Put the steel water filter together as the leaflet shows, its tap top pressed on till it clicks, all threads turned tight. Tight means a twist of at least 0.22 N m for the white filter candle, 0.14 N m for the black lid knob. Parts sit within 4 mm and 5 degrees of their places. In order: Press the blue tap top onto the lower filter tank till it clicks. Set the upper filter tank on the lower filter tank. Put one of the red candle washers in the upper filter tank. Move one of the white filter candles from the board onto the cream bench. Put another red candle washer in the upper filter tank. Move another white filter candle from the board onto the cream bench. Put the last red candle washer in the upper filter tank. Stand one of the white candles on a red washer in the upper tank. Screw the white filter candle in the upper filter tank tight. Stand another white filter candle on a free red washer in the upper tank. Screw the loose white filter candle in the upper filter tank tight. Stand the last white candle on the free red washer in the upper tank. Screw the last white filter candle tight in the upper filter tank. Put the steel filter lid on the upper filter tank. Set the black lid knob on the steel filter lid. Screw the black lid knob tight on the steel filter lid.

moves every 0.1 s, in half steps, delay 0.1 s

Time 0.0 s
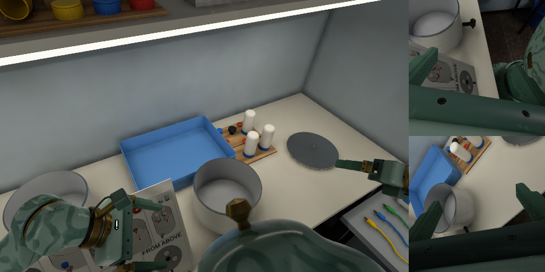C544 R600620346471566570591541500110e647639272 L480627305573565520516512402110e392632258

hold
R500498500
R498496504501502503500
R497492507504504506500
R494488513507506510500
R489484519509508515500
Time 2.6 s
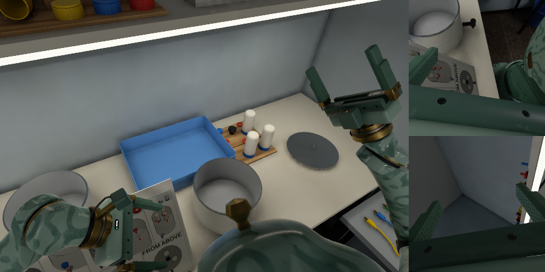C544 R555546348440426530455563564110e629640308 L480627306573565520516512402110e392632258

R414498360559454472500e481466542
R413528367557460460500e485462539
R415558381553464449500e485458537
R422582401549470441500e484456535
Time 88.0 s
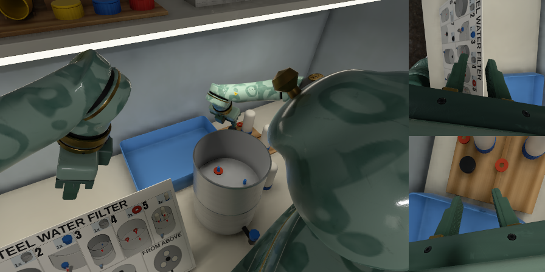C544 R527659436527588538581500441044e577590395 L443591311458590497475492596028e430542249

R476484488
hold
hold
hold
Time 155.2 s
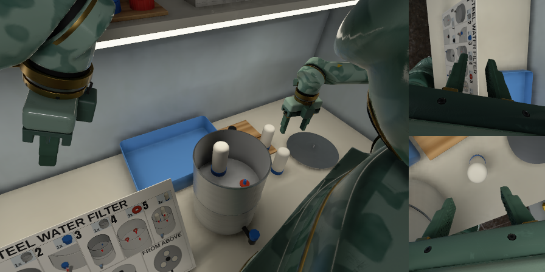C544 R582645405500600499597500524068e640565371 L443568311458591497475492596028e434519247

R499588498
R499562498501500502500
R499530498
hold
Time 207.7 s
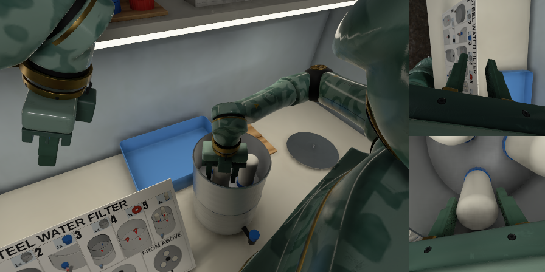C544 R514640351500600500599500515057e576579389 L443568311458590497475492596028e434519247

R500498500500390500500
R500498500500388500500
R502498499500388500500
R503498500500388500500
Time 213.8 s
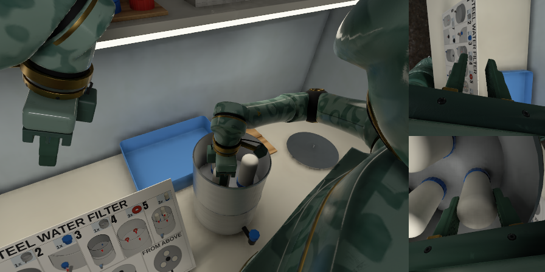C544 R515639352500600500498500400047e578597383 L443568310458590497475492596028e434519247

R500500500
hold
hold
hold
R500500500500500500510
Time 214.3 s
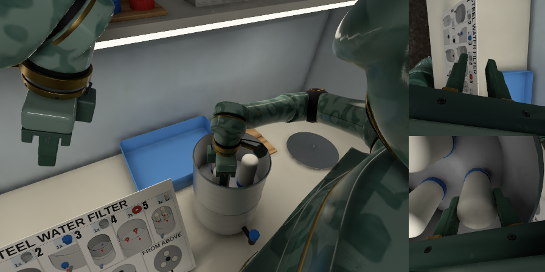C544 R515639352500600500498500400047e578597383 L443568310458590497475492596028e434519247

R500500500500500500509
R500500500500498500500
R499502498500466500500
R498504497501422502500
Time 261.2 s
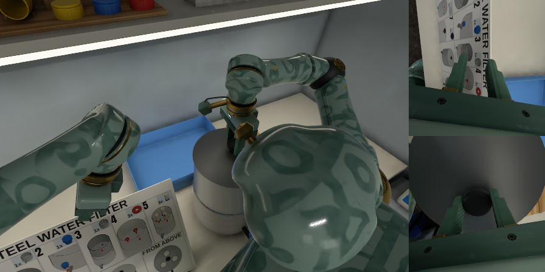C544 R522618363500600500486500599038e584580396 L443610311458590497475492596028e426562251

R503508498500618500500
R503508498500618500500
R503508498500620500500
R503508498500620500500
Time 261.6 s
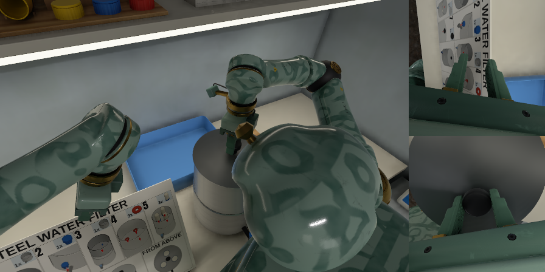C544 R522618363499600500575500567038e583583397 L443610311458590497475492596028e426562251

R502508496500618500500
R502508496500618500500
R500508497500620500500
R500508497500620500500
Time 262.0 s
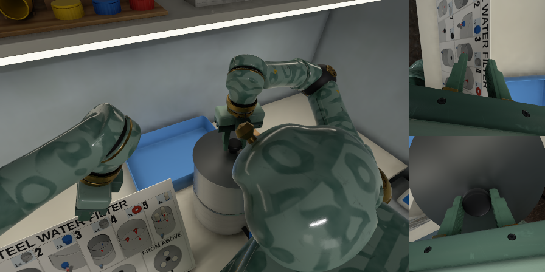C544 R522618363500600501600500496038e581586397 L443610311458590497475492596028e426562251

R500508497498618501500
R500508497498618501500
R499508498500620500500
R499508498501620502500
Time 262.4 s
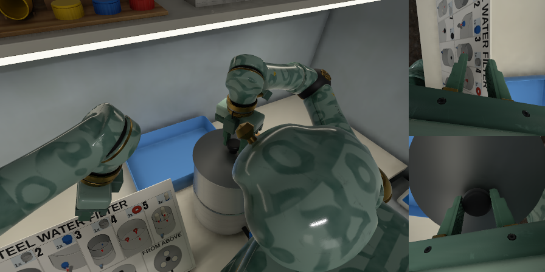C544 R523618363500600500561500421038e579590398 L443610310458590497475492596028e426562251

R499508498501620502500
R499508498501618502500
R499506498500590500500
R497506500500542500500
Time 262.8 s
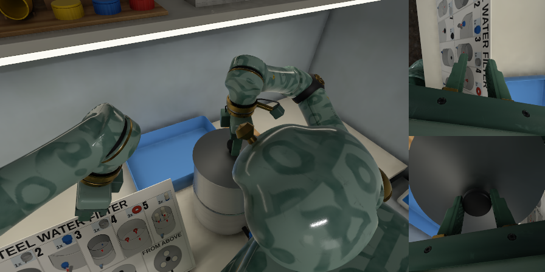C544 R523618363500600500486500401038e576594399 L443610310458590497475492596028e426562251

hold
hold
R500500500
hold
hold
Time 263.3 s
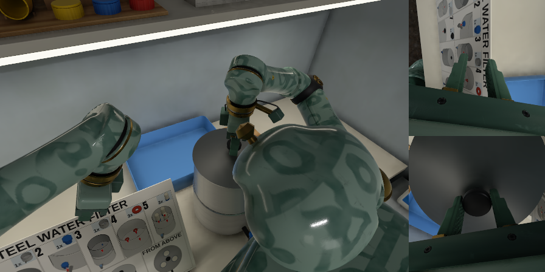C544 R522618363500600500482500402038e576595399 L443610311458590497475492596028e426562251

hold
hold
R500500500500500500510
R500500500500500500508
hold
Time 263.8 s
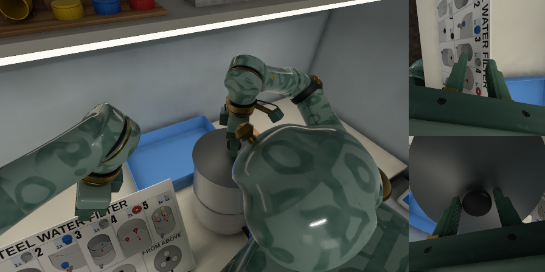C544 R522619363500600500482500402046e576595399 L443610311458590497475492596028e426562251

hold
R500500497500480500500
R500504497500436500500
R500504500500402500500
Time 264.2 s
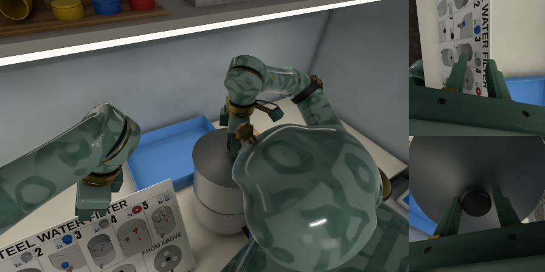C544 R522619363500600500513500401046e577594399 L443610311458590497475492596028e426562251

R500502500500390500500
R502498499499388498500
R502498499499388498500
R502498499498388501500
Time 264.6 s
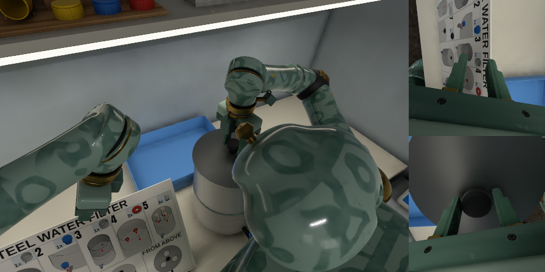C544 R522619363500600500576500435046e579589398 L443610311458590497475492596028e426562251

R502498499498388501500
R500498500500388500500
R500498500500388500500
R500498500500390500500
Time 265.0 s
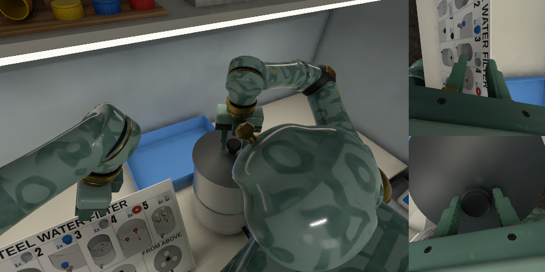C544 R522619363500600500599500512046e582585397 L443610311458590497475492596028e426562251

R502498499500388500500
R502500499499388498500
R500498500500390500500
R500498500500390500500
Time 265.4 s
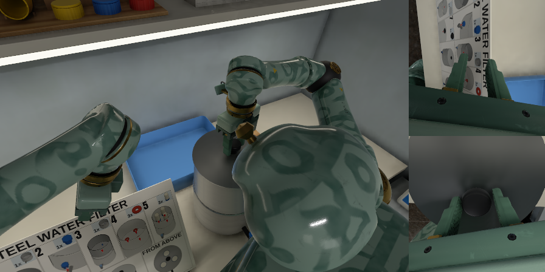C544 R522619363500600500558500581046e583582396 L443610311458590497475492596028e426562251

R502498499500386500500
R502498499499386498500
R500498500499386498500
R502498499500388500500
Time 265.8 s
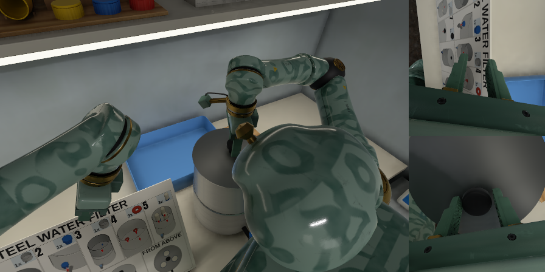C544 R522619363501600500478500597046e584579395 L443610311458590497475492596028e426562251

R502498499498388501500
R502498499497388500500
R500498500499388498500
R500498500500388500500
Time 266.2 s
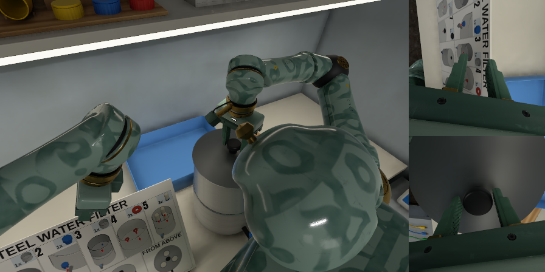C544 R522618363500600500413500549046e585577395 L443610311458590497475492596028e426562251

R500498500500388500500
R502498499500388500500
R502500499499386498500
R500500500499388498500
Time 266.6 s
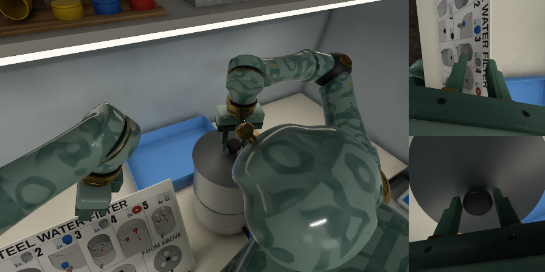C544 R522618363500600500405500467046e586575394 L443610311458590497475492596028e426562251

R500498500500388500500
R502498499500410500500
R502498499500454500500
R500498500500486500488
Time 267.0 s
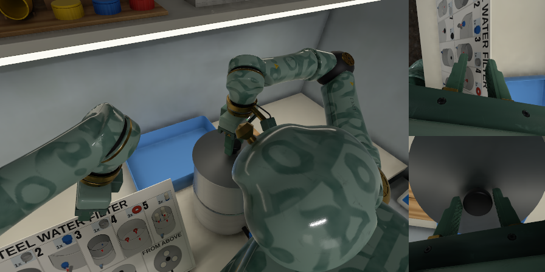C544 R522618363500600500442500418046e587574393 L443610311458590497475492596028e426562251

hold
hold
R502500499500502500500
hold
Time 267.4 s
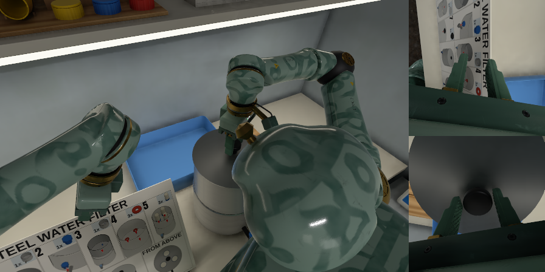C544 R522618363500600500443500418038e587574393 L443610311458590497475492596028e426562251

hold
R500500497500508500500
R500504497500524500500
R502506499500550500500
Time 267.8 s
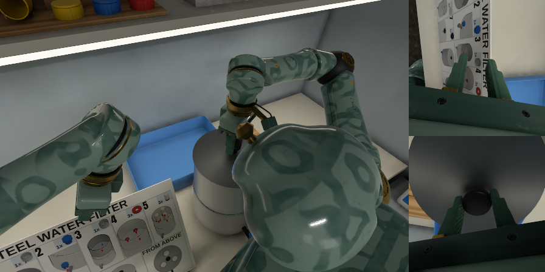C544 R522618363500600501436500423038e586574393 L443610311458590497475492596028e426562251

R502508499500584500500
R502510499500608500500
R502510499500618500500
R502510499500618500500
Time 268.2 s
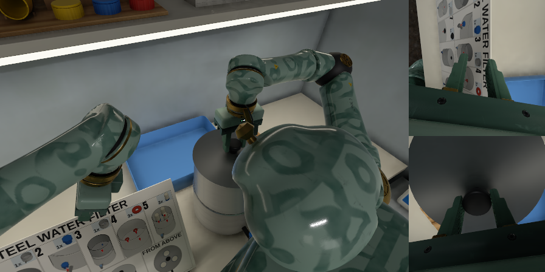C544 R522618363500600500401500485038e586576394 L443610310458590497475492596028e426562251

R502510499500618500500
R502510499500620500500
R502510499501620502500
R502510499501618502500
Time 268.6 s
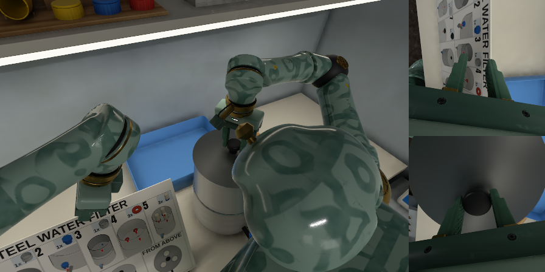C544 R522618363500600500433500574038e585578395 L443610310458590497475492596028e426562251

R502510499500618500500
R502510499500618500500
R502510499500620500500
R502510499500620500500
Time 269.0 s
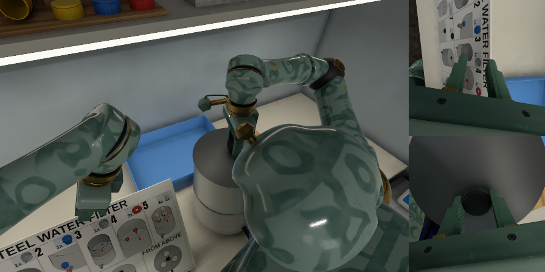C544 R522618363500600500503500600038e584581396 L443610310458590497475492596028e426562251

R502510499500620500500
R502508499500606500500
R503508498500574500500
R502508496500550500500
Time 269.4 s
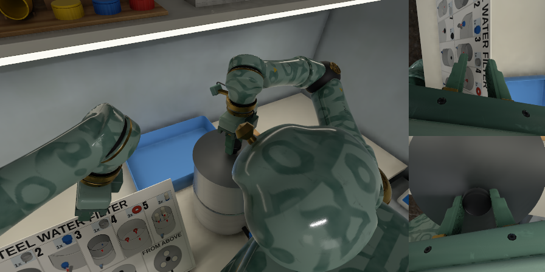C544 R522618363500600500569500572038e583584397 L443610311458591497475492596028e426562251

R502508496500540500500
R502508499500540500500
R502508499499540498500
R502508499499556498500
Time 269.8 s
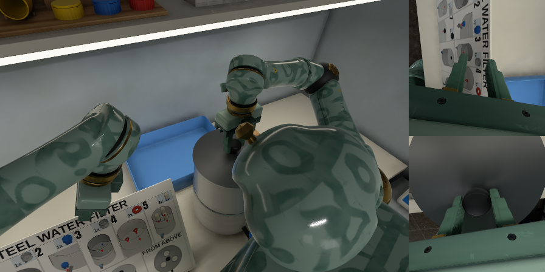C544 R522618363500600500587500549038e582585397 L443610310458590497475492596028e426562251

R500508497500586500500
R500508497500608500500
R500508497500616500500
R500508497500618500500
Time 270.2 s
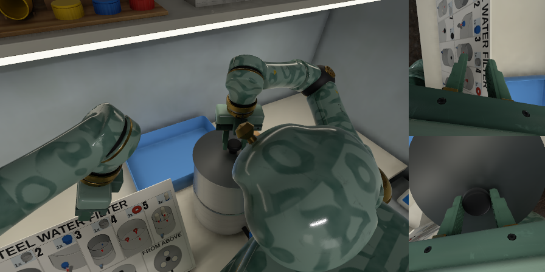C544 R522618363500600500598500478038e580587398 L443610311458590497475492596028e426562251

R500508497500618500500
R500508497501620502500
R499508498501620502500
R499508498500618503500
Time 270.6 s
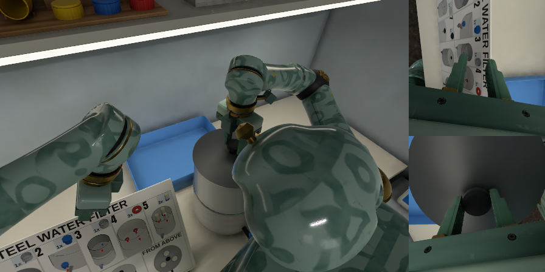C544 R522619363500600501545500411038e578591398 L443610310458590497475492596028e426562251

R499508498500618503500
R499508498500596500500
R500508500500552500500
hold
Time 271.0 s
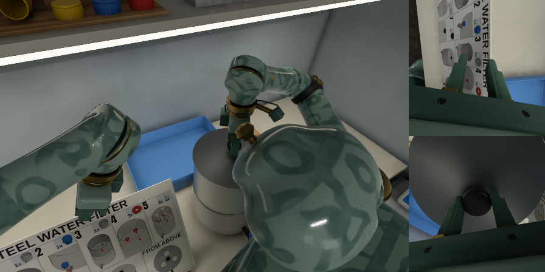C544 R522619363500600500481500402038e576595399 L443610310458590497475492596028e426562251

hold
R500500500
hold
hold
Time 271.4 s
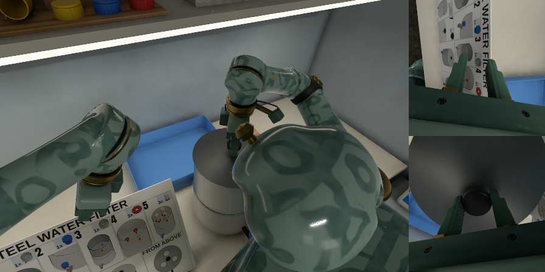C544 R522619363500600500481500402038e576595399 L443610311458590497475492596028e426562251

hold
R500500500500500500510
R500500500500500500508
hold
hold
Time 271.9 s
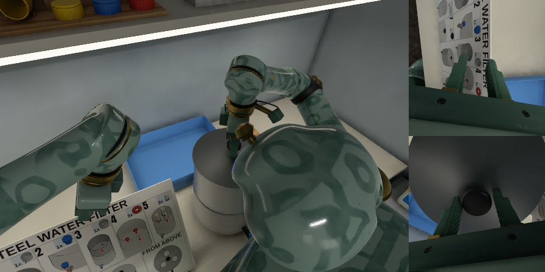C544 R522619363500600500481500402046e576595399 L443610311458590497475492596028e426562251

R502500499500498500500
R502502499500466500500
R502504499500422500500
R500504497499396498500
R500502497499388498500
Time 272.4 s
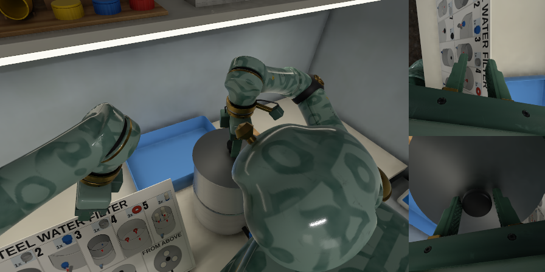C544 R522619363500600500518500402046e578593399 L443610311458590497475492596028e426562251

R500498500500388500500
R500498500500388500500
R502498499500388500500
R502498499500388500500
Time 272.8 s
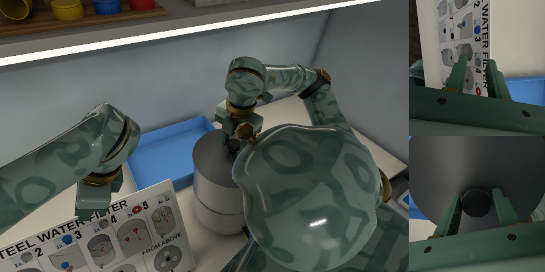C544 R522619363500600500586500448046e580588398 L443610311458590497475492596028e426562251

R500498500499388498500
R500498500499386498500
R502498499500388500500
R502498499500388500500
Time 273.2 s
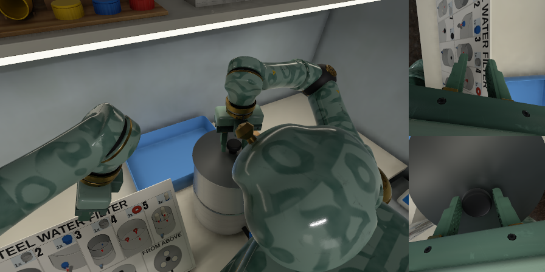C544 R522619363500600500592500539046e582584397 L443610311458590497475492596028e426562251

R502498499499386498500
R500498500497388500500
R500498500498388501500
R502498499500388500500
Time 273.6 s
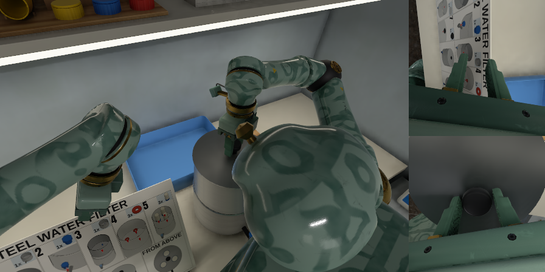C544 R522619363500600500542500591046e584581396 L443610311458590497475492596028e426562251

R502498499500388500500
R500498500499386498500
R500498500499386498500
R500498500498388501500
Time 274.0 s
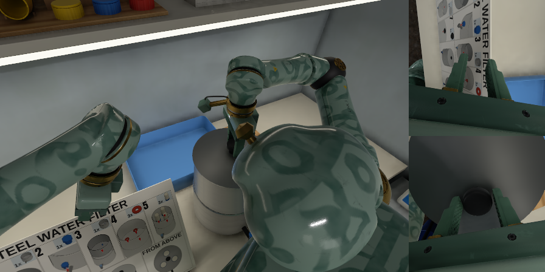C544 R522619363501600500460500592046e584578395 L443610311458590497475492596028e426562251

R502498499498386501500
R502498499500388500500
R502498499499386498500
R500498500499388498500
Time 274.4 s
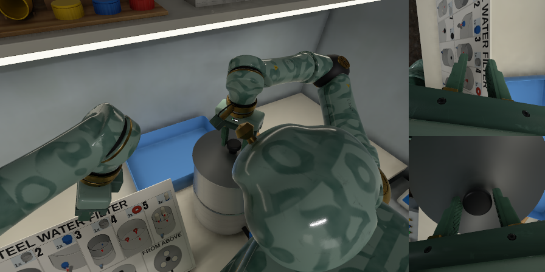C544 R522619363500600500405500532046e586577394 L443610311458590497475492596028e426562251

R500498500500420500500
R502500499500466500488
R502500499
hold
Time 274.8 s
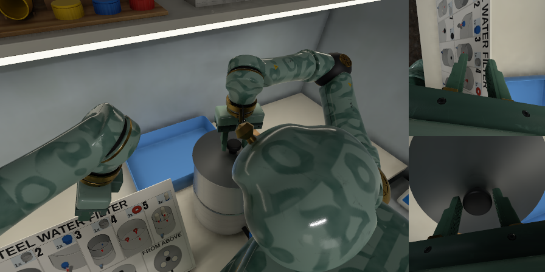C544 R522618363500600500401500485038e586576394 L443610311458590497475492596028e426562251

hold
hold
R500500500500512500500
R500504500500530500500
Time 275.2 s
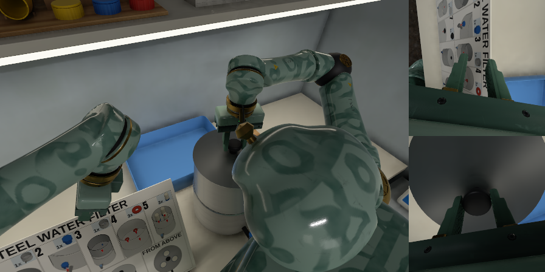C544 R522618363500600500401500489038e586576394 L443610311458590497475492596028e426562251

R500506500500560500500
R500508500501592502500
R500510500501612502500
R500510500500618500500
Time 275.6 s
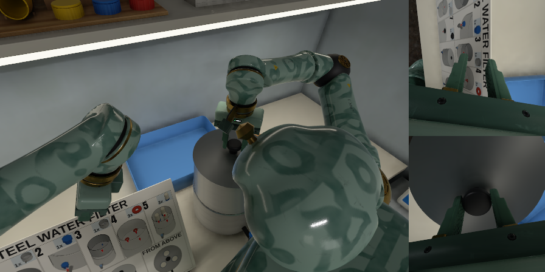C544 R522619363500600500412500547038e585577395 L443610310458590497475492596028e426562251

R500510500500618500500
R500510500501616502500
R500510500501618502500
R500508500500618500500
